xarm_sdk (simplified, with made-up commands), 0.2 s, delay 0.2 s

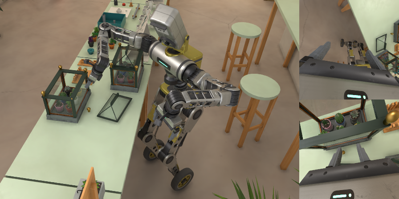R 436 -326 186, 35 -38 -85, -73 -68 1, 45. L 419 375 382, 0 -26 -97, 0 -97 26, 110. Base. Camera 1031 1019 1315, -48 -58 -66, -79 61 4
right.set_servo_cartesian([436.0, -326.3, 185.7, 179.5, -31.3, -46.5])
right.set_gripper_position(350)
left.set_servo_cartesian([419.3, 374.6, 382.3, 165.1, 0.0, -0.1])
left.set_gripper_position(850)
base.move(0.0, 0.0, 0.0)

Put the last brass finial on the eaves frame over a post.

right.set_servo_cartesian([445.1, -281.0, 91.0, 179.7, -34.5, -33.1])
left.set_servo_cartesian([419.4, 374.5, 382.1, 165.1, 0.0, -0.1])
base.move(-0.2, -0.1, 0.0)
